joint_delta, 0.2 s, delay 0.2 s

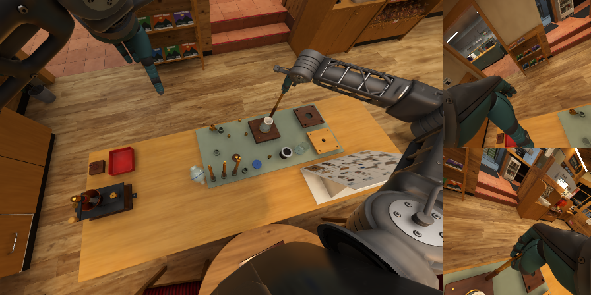R joints 64 86 -73 108 49 -77 85, 498 -542 273, 0 1 -100, 56 -83 -1, 3, tips 14 37 124, 24 54 125, 5 55 125, -10 43 56. L joints 110 14 -78 89 74 -97 72, 531 -39 564, 0 0 -100, -100 0 0, 96, tips 15 12 123, 21 -106 124, 4 -106 125, -13 -107 122. Torso joints 496. Head -31 67. Camera 210 -30 796, 33 -20 -92, -52 -86 0

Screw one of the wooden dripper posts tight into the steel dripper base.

R558349479359534186875497t501515495i498493497m500492496r500500500 L501500501499501499500500 T498
